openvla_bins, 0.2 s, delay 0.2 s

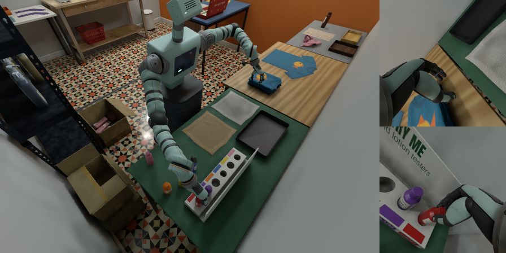R 45 302 721, 0 66 75, 73 51 -45, 14, tips 11 23 104, 16 49 105, 3 50 105. L 471 -327 1219, -1 64 77, -74 -52 42, 39, tips 13 -14 104, 18 -65 105, 4 -65 105. Base. Camera 848, 1 -64 -77

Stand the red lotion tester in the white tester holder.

128 131 131 128 128 128 0 128 128 128 128 128 128 128 128 128 128 128 128 128 128 128 125 128 128 128 128 128 128 128 128 128 128 128 128
